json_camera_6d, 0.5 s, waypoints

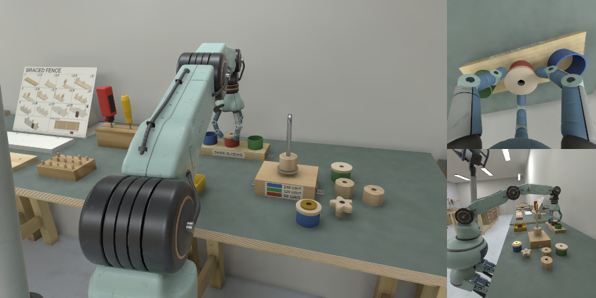R 28 -56 1092, 4 92 40, -42 -35 84, 56, tips 0 -36 147, 32 18 146, -31 18 146. Base. Camera 458, -5 -92 -40
{"arm": {"position": [0.028, -0.056, 1.092], "rotation": [-0.908, 0.199, -0.368, -0.416, -0.346, 0.841], "gripper": 0.056, "thumb": [0.000, -0.036, 0.147], "index": [0.032, 0.018, 0.146], "middle": [-0.031, 0.018, 0.146]}, "base": [0.000, 0.000, 0.000]}

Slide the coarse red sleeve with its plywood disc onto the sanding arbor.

{"arm": {"position": [0.028, -0.067, 1.086], "rotation": [-0.908, 0.199, -0.368, -0.416, -0.347, 0.841], "gripper": 0.074, "thumb": [0.000, -0.045, 0.147], "index": [0.039, 0.022, 0.146], "middle": [-0.039, 0.022, 0.146]}, "base": [0.000, 0.000, 0.000]}
